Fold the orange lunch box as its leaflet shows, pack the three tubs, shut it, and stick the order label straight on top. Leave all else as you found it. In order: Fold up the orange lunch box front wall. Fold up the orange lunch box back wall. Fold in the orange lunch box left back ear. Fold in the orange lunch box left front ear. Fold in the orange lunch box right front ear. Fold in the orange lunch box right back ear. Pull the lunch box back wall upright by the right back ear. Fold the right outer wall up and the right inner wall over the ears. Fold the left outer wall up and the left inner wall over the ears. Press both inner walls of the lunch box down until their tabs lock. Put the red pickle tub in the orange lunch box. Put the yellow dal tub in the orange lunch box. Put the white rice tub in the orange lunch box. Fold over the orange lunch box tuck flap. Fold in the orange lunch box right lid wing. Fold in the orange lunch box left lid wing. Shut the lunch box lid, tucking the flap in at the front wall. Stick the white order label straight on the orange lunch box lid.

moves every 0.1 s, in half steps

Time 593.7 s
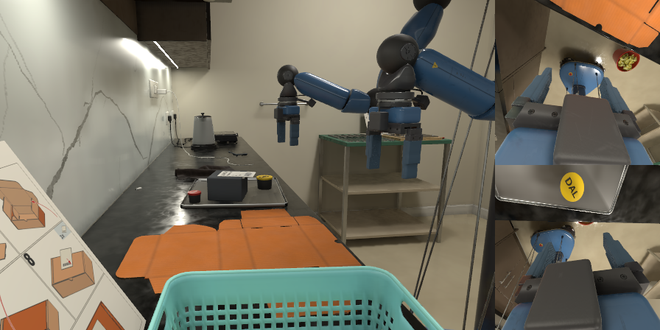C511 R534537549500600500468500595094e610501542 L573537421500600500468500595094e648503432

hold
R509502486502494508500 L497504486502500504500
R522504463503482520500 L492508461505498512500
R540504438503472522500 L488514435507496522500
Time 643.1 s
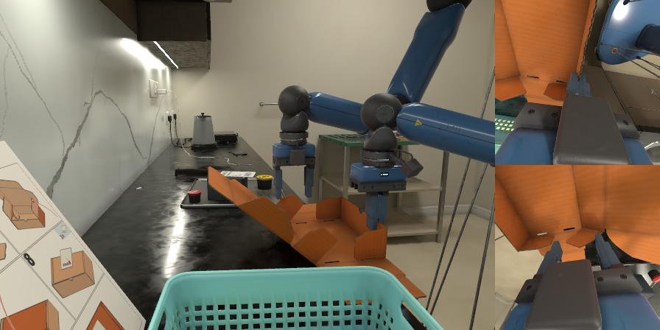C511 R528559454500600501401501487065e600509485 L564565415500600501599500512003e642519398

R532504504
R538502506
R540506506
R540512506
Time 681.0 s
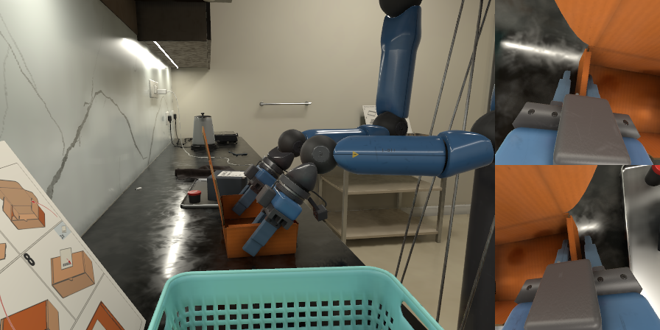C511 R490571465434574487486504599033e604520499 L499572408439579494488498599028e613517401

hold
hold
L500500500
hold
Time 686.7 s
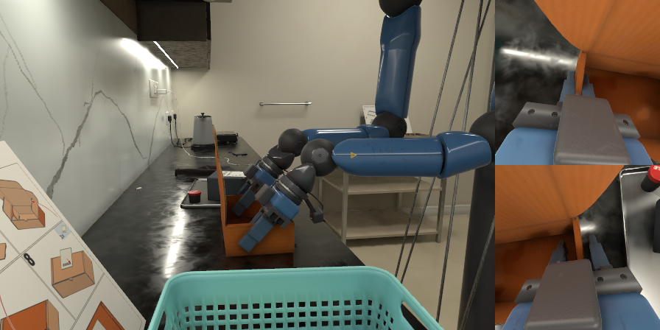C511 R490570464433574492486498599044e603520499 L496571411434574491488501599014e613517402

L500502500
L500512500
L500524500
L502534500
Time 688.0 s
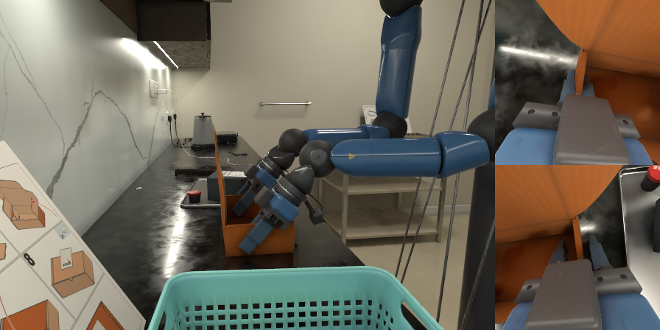C511 R490570464433574492486498599044e603520499 L497573411435576491487501599014e612516402

hold
hold
hold
hold
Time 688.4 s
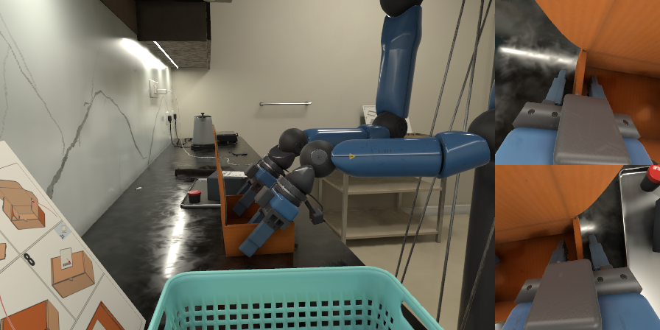C511 R490570464433574492486498599044e603520499 L497572411434575491488501599044e612516402

L500512500
L500498500
R498496500 L500478498
R500470500 L500452498
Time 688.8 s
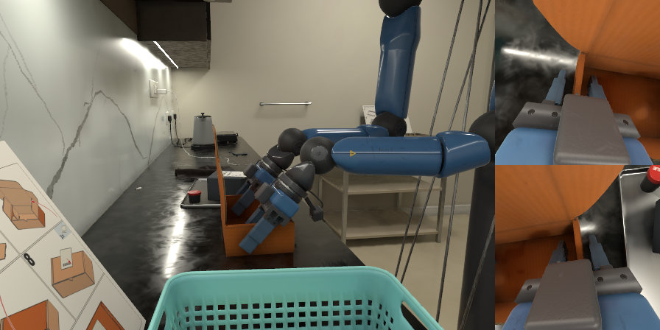C511 R489569465434574492486498599044e603520499 L496569411434575491488501599044e613517402

R502440500 L500432500
R502430500 L500428500
R500436500 L500436500
R498462500 L500462500
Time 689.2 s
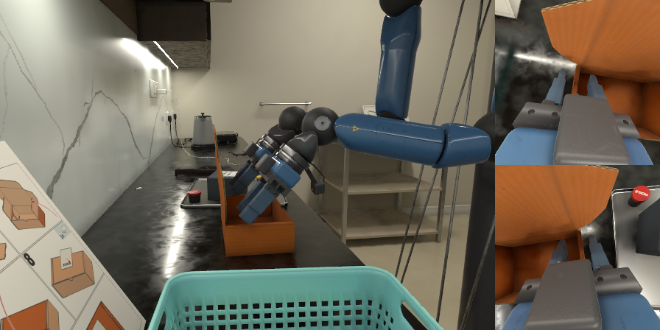C511 R490555464433574492486498599044e603520499 L497554411433574491488501599044e614517402

R498490500
hold
hold
R503484514500500494500 L508486496505500488500
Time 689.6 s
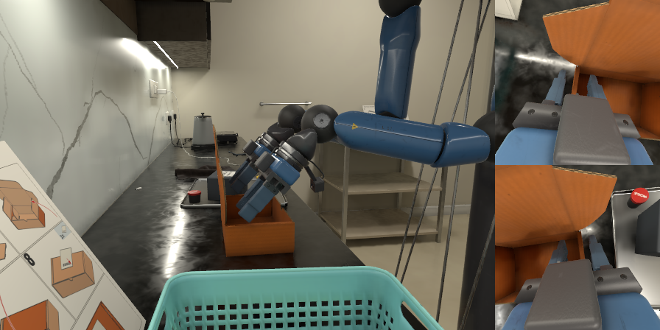C511 R490554465434575492486498599044e602520499 L497554411435575491488501599044e614517402

R504472536503502488500 L521476489507500476500
R502480566503502484500 L542478472512502467500
R501494592501500480500 L562490459514502459500
R494500602501500478500 L573494454515504455500
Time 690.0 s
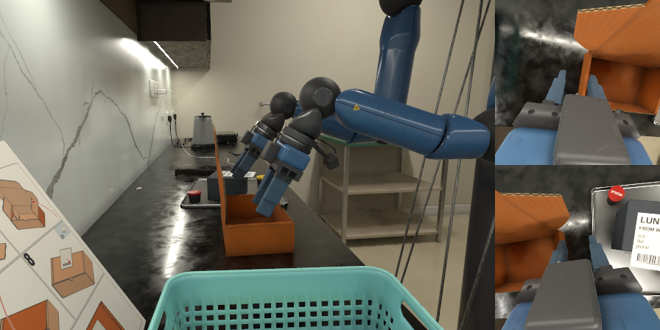C511 R490551481444583493486499599044e600520499 L507550404457590499488496599044e611516400

R485502597503502476500 L575494452516504457500
R458504576503502476500 L560496459514502465500
R427504548503502476522 L544498470508500472500
R407502523503502476500 L523500483505500484500
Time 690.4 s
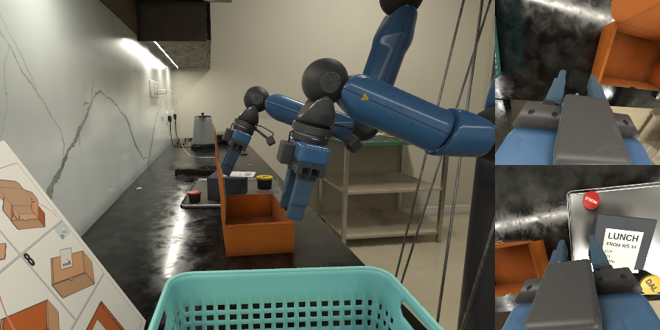C511 R481551495458591494487500599044e583517500 L519549396477597507488490599044e608515396

R401504508503502478500
R405510511503502478500 L500500500500500498500
R415514519503500478500
R440518529503500484500
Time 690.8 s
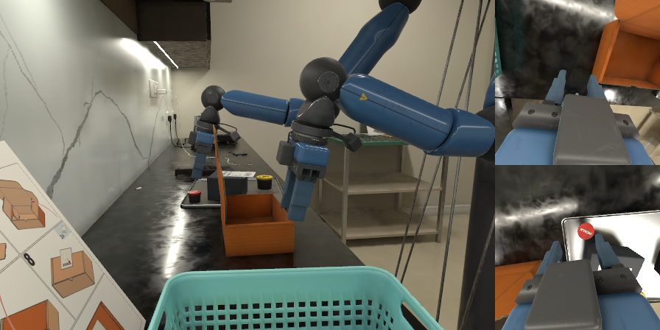C511 R458554499476597497487500599066e555504500 L519549396480598508488489599044e608515395

R470522532503502490500
R489516521
R498504508500500500500
hold
